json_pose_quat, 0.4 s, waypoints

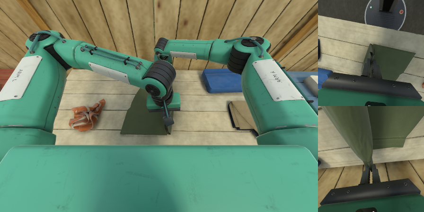R 769 -35 933, 41 -9 -91, 2 100 -9, 8. L 330 -29 1033, 0 -14 -99, 1 99 -14, 7. Base. Head 0 58. Camera 125 0 1436, 53 0 -85, 0 -100 0
{"right": {"position": [0.769, -0.035, 0.933], "rotation": [0.208, -0.002, 0.977, -0.046], "gripper": 0.008}, "left": {"position": [0.330, -0.029, 1.033], "rotation": [0.000, 0.003, 0.998, -0.069], "gripper": 0.007}, "base": [0.000, 0.000, 0.000], "head": [0.000, 1.011]}

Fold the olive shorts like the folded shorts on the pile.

{"right": {"rotation": [0.208, -0.002, 0.977, -0.045]}, "left": {"gripper": 0.008}, "base": [0.000, 0.000, 0.001], "head": [-0.001, 1.009]}
